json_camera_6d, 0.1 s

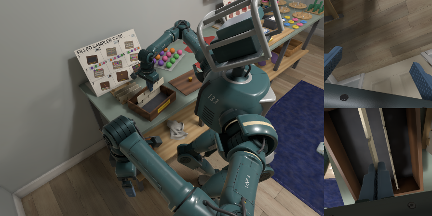R -66 -108 1128, 6 68 73, -76 -45 48, 2. L -90 201 615, 4 70 71, 6 71 -70, 110. Base. Camera 842, -4 -70 -71
{"right": {"position": [-0.066, -0.108, 1.128], "rotation": [-0.653, 0.582, -0.485, -0.755, -0.449, 0.478], "gripper": 0.002}, "left": {"position": [-0.090, 0.201, 0.615], "rotation": [0.997, -0.073, 0.014, 0.062, 0.710, -0.701], "gripper": 0.110}, "base": [0.000, 0.000, 0.000]}

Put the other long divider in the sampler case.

{"right": {"position": [-0.044, -0.097, 1.117], "rotation": [-0.639, 0.595, -0.487, -0.766, -0.433, 0.476], "gripper": 0.000}, "left": {"position": [-0.090, 0.201, 0.615], "rotation": [0.997, -0.073, 0.014, 0.062, 0.710, -0.702], "gripper": 0.110}, "base": [0.000, 0.000, 0.000]}
